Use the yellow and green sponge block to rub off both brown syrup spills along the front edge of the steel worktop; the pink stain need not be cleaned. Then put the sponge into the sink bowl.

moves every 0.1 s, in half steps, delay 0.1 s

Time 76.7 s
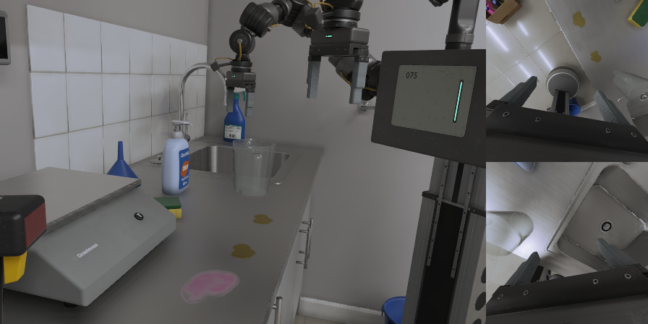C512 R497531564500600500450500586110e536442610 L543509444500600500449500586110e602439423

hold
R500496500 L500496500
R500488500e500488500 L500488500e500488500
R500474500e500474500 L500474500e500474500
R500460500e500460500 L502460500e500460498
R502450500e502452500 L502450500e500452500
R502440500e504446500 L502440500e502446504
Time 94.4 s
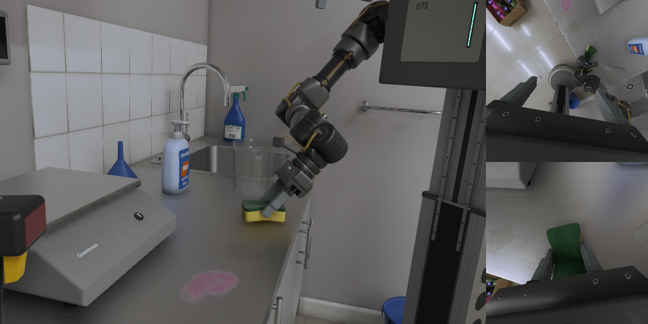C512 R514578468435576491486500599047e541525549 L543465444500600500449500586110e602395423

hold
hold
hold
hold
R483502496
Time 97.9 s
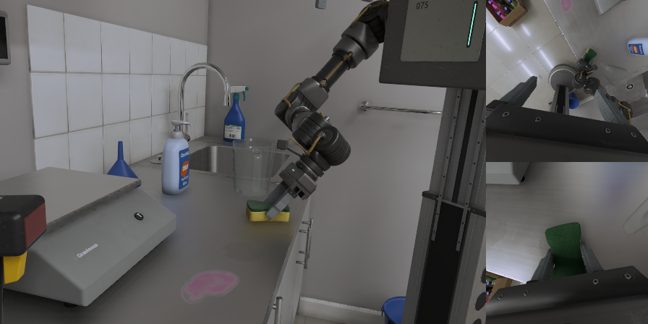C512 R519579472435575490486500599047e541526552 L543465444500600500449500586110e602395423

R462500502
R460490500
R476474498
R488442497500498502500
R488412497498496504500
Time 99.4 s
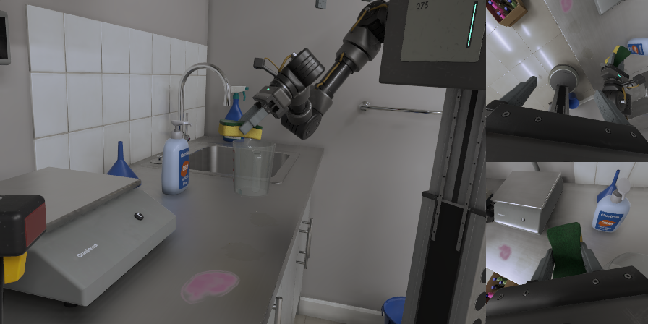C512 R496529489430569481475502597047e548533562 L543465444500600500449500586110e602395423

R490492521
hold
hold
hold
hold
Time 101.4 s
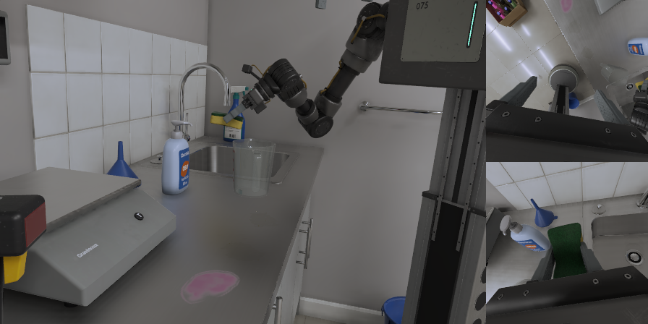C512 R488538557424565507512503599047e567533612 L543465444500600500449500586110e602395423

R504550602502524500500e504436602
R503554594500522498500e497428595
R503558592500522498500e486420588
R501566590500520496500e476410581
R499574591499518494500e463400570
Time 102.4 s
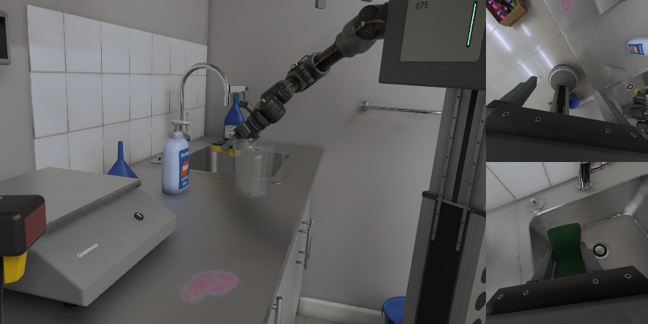C512 R487570599435571527539501592047e558497644 L543465444500600500449500586110e602394423

R490608557495498486500e509524493
R489612551494496484500e510538483
R486614544495496486500e507548473
R489616533497496488500
R492616523497496490500
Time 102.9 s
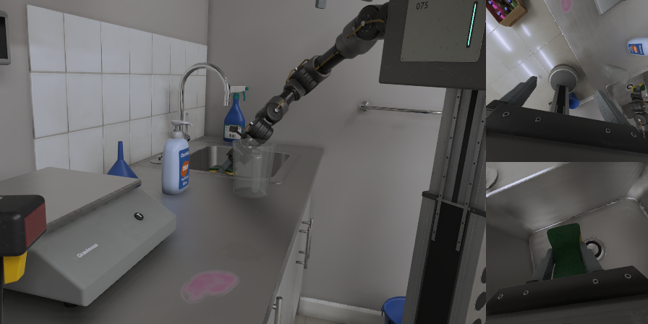C512 R484597612443579523537500593047e559506639 L543465444500600500449500586110e602395423

R497608514
R501594506
R500566500
R500544498
R500518500500500500500
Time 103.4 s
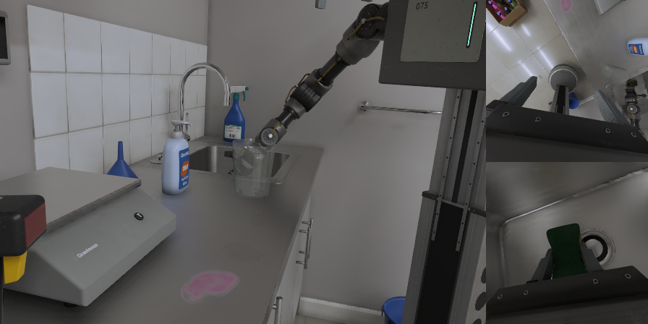C512 R483618614445581521536500593047e561519628 L543465444500600500449500586110e602395423

hold
hold
R502500500500500500533
hold
R500500498
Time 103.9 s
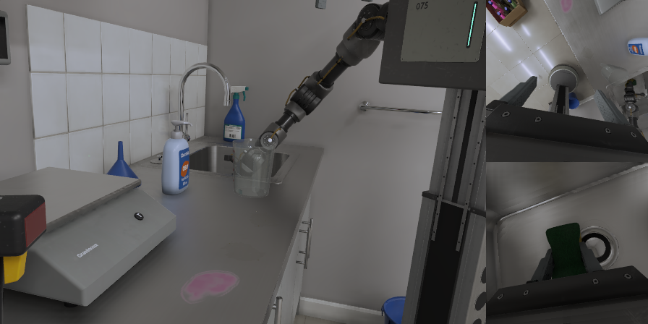C512 R483620614445581521536500593057e561519628 L543465444500600500449500586110e602395423

hold
hold
hold
R500498500500500500503
R500486500
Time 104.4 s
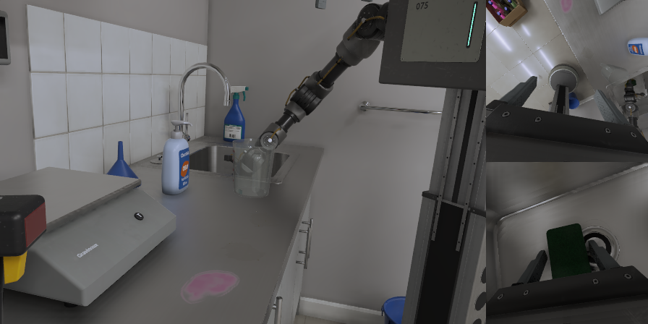C512 R483620614445581521536500593080e561519628 L543465444500600500449500586110e602395423

R500470500500500500510
R502440500e494456539
R502412496500500502508e491438553
R503388490500502504500e492426559
R506378483503502506506e493426555
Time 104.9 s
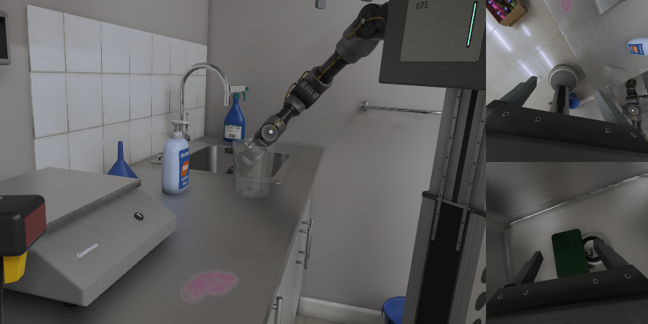C512 R483608614444580521536500593099e560509637 L543465444500600500449500586110e602395423

R508374475503504508500e490428545
R511374469503504510504
R511384465503504512500
R511398467505502510500
R507422471503502508500
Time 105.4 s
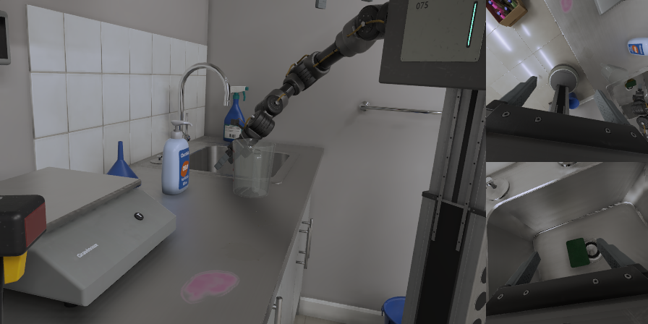C512 R485579607439576524539501592109e558495645 L543465444500600500449500586110e602395423

R504448480503502506500
R501476490
hold
hold
hold
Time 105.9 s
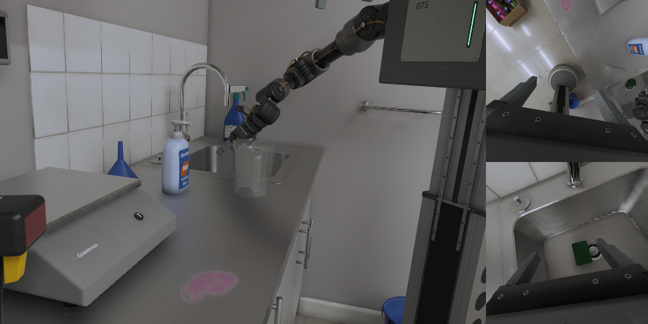C512 R486570604437573526539501592109e558494645 L543465444500600500449500586110e602395423

hold
hold
hold
hold
hold
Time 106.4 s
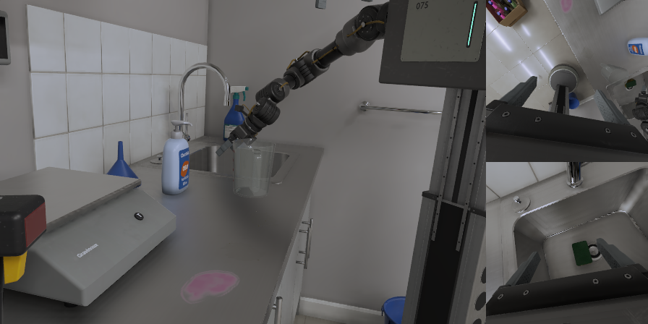C512 R486570604437573526539501592109e558494645 L543465444500600500449500586110e602395423

hold
hold
hold
hold
hold
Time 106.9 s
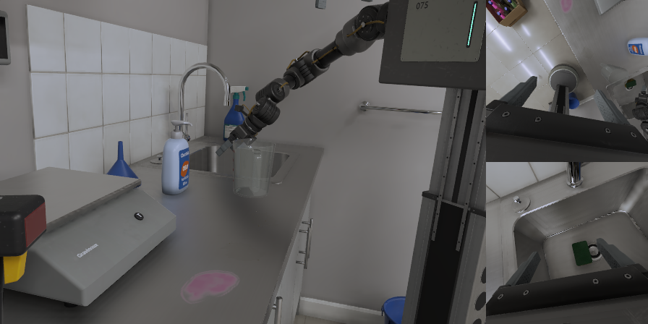C512 R486570604437573526539501592109e558494645 L543465444500600500449500586110e602395423

hold
hold
hold
hold
hold
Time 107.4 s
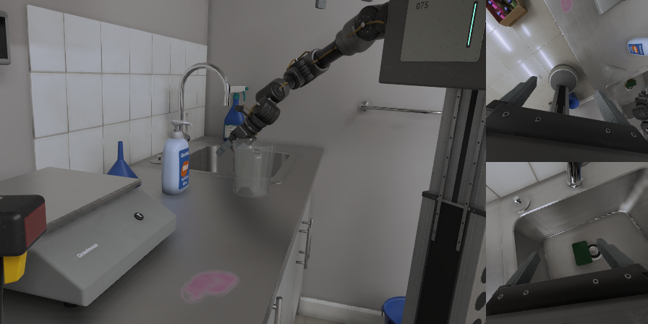C512 R486570604437573526539501592109e558494645 L543465444500600500449500586110e602395423

done
